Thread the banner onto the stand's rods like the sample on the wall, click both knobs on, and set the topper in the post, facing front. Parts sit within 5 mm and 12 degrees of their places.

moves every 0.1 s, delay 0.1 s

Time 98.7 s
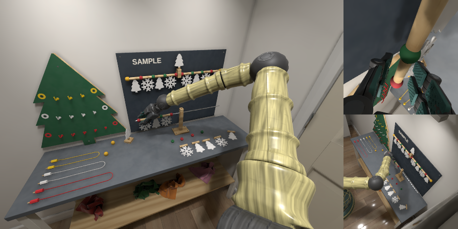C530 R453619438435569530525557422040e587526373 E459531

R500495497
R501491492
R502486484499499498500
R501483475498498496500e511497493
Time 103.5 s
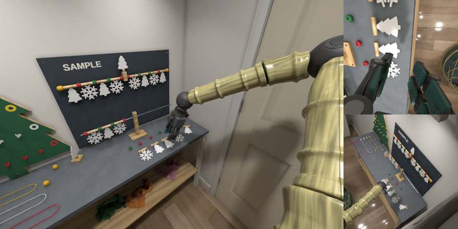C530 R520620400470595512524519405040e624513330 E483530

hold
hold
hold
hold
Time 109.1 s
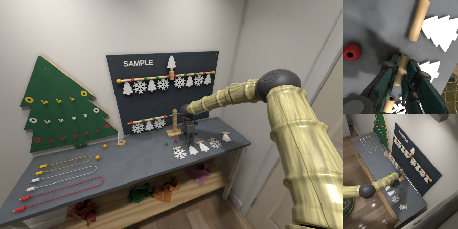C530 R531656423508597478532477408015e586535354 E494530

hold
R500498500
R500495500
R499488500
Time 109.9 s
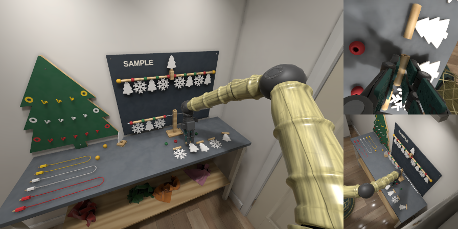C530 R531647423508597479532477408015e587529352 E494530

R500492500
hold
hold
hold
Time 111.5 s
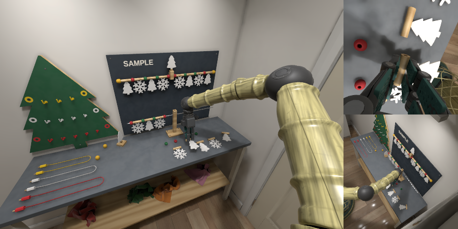C530 R531644423508597478532477408015e593534352 E494530

R483495497505500502500
R472492495507500502500
R463491493509500503500
R454489492511500504500
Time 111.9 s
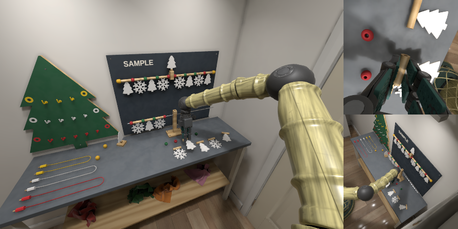C530 R522642422505599486533485407015e589528351 E494530

R450487491512500505500
R448487491513500505500e479480495
R447487491513500505500
R447487491513500506500
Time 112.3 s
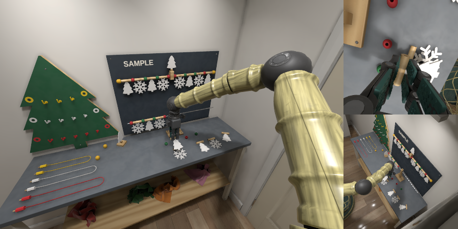C530 R500637419499600505533505406015e578519349 E494530

R447486491513500506500e469478493
R448486491513500505500e465478492
R448487491513500505500e459476489
R448487491513500505500e455475486
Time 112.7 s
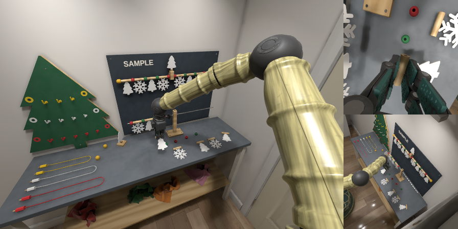C530 R476631415492596525532526409015e562508345 E494530

R450487491512500505500
R453488492511500505500
R457489492511500504500e451480480
R460489493511500504500
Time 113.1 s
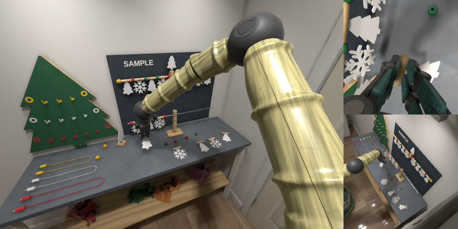C530 R455626412486590542529544415015e541499338 E494530

R463490494509500504500
R466491494508500503500e466492485
R472493495507500502500e475496489
R481495497505500502500e480497490
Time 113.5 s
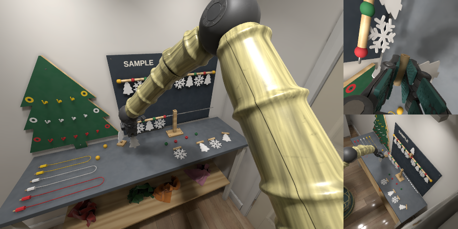C530 R439622410482583554527556422015e524495331 E494530

R488496498504500502500e487497492
R495498499e494498496
Re499499499
R500500500
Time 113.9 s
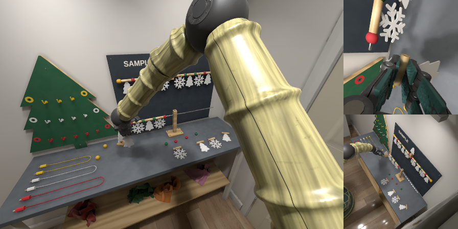C530 R434620409480580557526561425015e521494329 E494530

hold
hold
R496498503
R491496507
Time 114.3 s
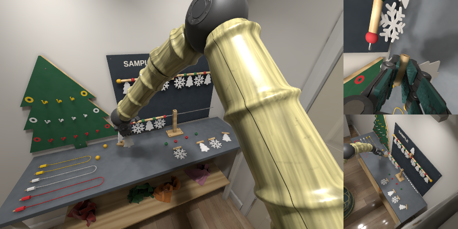C530 R434620409480580557526561425015e520494329 E494530

R483494512
R476492516
R476493521
R481494525500499500500
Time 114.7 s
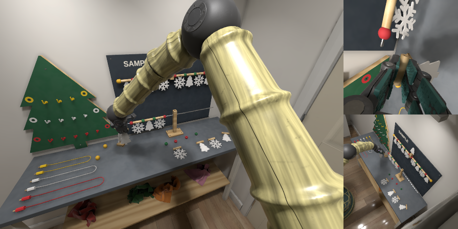C530 R426617415481580557526560424015e518500333 E494530

R487497522e501518515
R494499517
R497499509
R499499502
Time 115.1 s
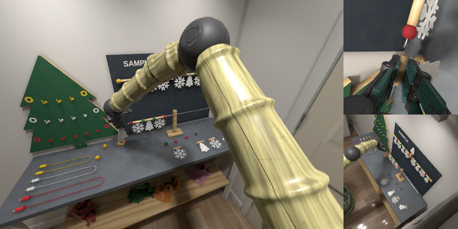C530 R421616424480580557527560425015e518505338 E494530

hold
R500500500
hold
R500500500
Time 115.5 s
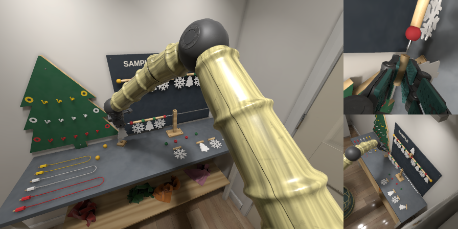C530 R421616424480580557527560425015e518505338 E494530

R502500501
R505500502500501500500
R505500502
R505500502
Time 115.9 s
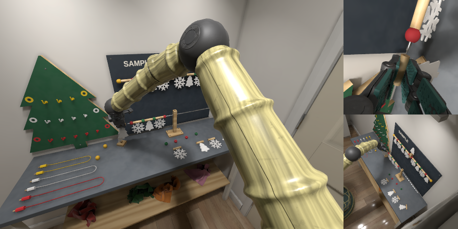C530 R422616425480580557526560425015e519505338 E494530

R505500501
R505499501
R505499502
R505500502
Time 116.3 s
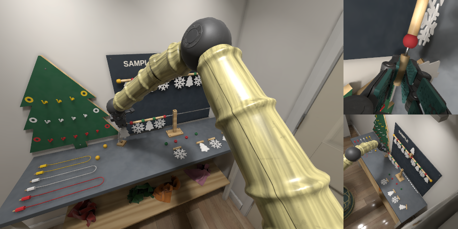C530 R425616426480580557526560425015e520505338 E494530

R506500502
R505500502
hold
hold
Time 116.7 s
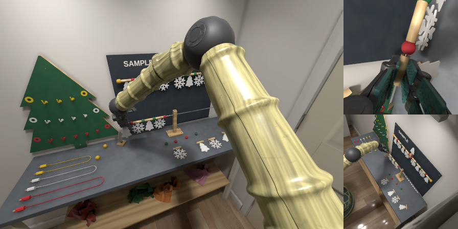C530 R427616426480580557526560424015e521504338 E494530

hold
R504500501
R510500504
R516499506e515500505
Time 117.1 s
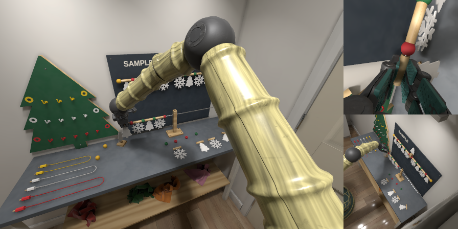C530 R428616427481580557526560425015e523504338 E494530

R520499508
R521500508
R519500507
R513500505
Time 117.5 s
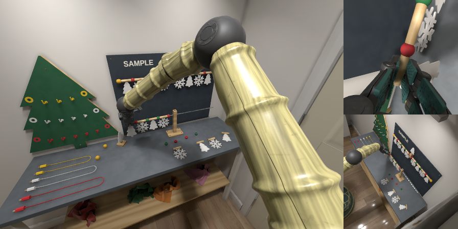C530 R436616430480580557526560424015e529503339 E494530

R508500503
R505500502
R503499501500500500512
hold
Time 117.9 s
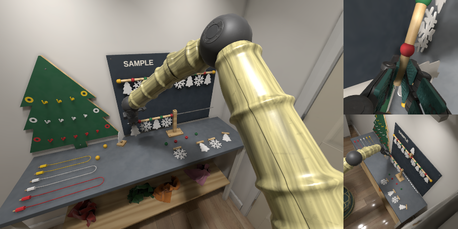C530 R440616431480580557526560425015e531503339 E494530

R500500500
R500500500
hold
hold
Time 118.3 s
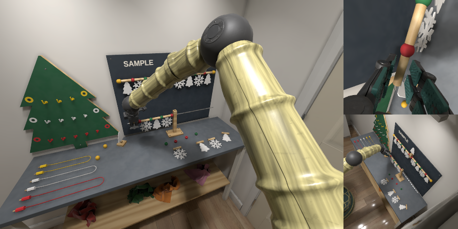C530 R440616431480580557526560425027e531503339 E494530

hold
hold
hold
hold
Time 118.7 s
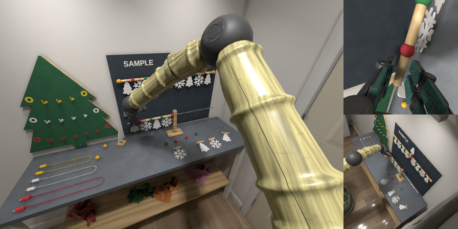C530 R440616431480580557526560425027e531503339 E494530

hold
hold
hold
hold
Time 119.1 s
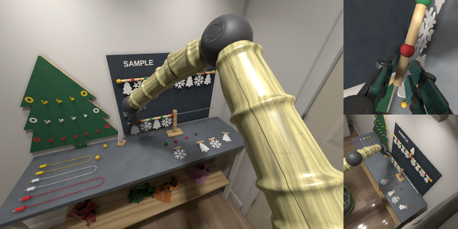C530 R440616431480580557526560425027e531503339 E494530

hold
hold
hold
hold
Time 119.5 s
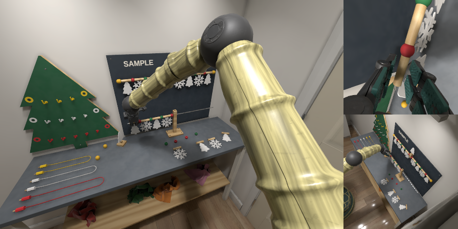C530 R440616431480580557526560425027e531503339 E494530

hold
hold
hold
hold
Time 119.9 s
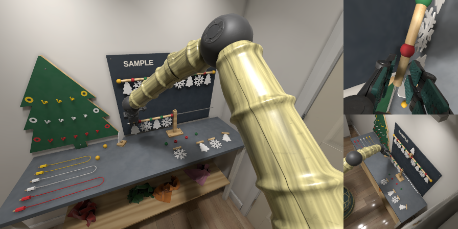C530 R440616431480580557526560425027e531503339 E494530

hold
hold
hold
hold
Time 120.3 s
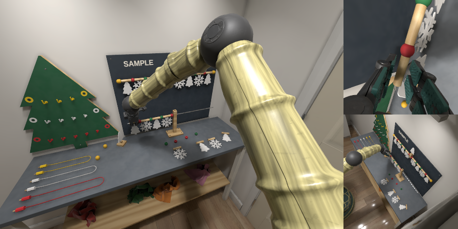C530 R440616431480580557526560425027e531503339 E494530

hold
R501496497
R504493494499501501513
R509491491496505503500
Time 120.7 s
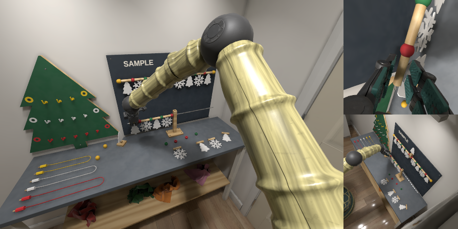C530 R441615430480580557526560424027e533501338 E494530

R516492490493510505500
R523497491489516508500e529500504
R528503492485520511500
R532508494483523513500
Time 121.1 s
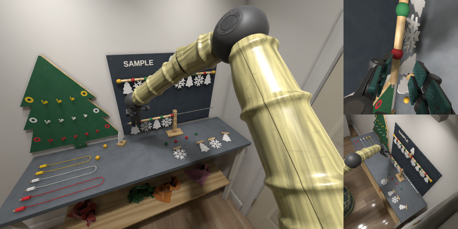C530 R449613426482585550505551414040e545501340 E494530

R533510495482525514500
R532510494481525514500
R533510494481525513500e544516510
R533510495482525513500e544517509
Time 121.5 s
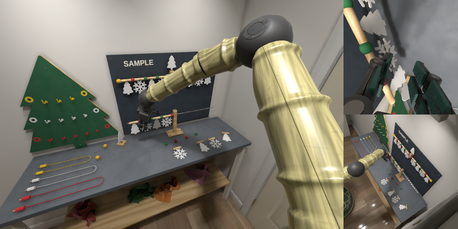C530 R463617423478592533462523410040e562506343 E494530

R532510495482525514500e544516506
R532510495482525514500e544517504
R532510495482525514500
R532509496481525513500
